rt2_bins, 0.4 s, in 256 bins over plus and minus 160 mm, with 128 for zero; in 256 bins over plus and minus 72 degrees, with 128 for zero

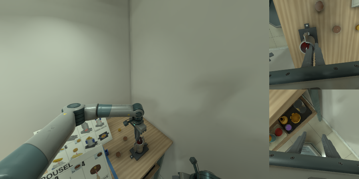R 407 -259 782, 34 16 -93, -11 -97 -21, 56. L 578 12 924, -1 0 -100, 74 67 0, 6. Base. Camera 147 4 1547, 89 5 -45, 6 -100 0

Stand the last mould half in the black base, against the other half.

0 128 128 128 128 128 128 144 127 126 120 128 127 127 254 128 128 128
